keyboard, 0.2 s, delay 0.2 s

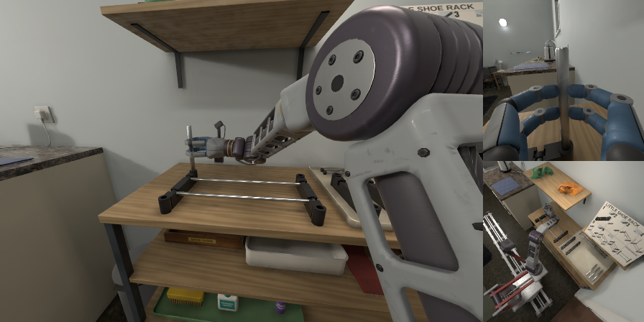R -193 129 585, -96 0 29, 29 2 96, 10, tips 18 -12 130, 18 14 129, -18 14 129, -18 -12 129. Base. Head 7 18. Camera 271, 0 31 95, 100 0 0

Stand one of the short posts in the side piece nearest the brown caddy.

> f5 x10
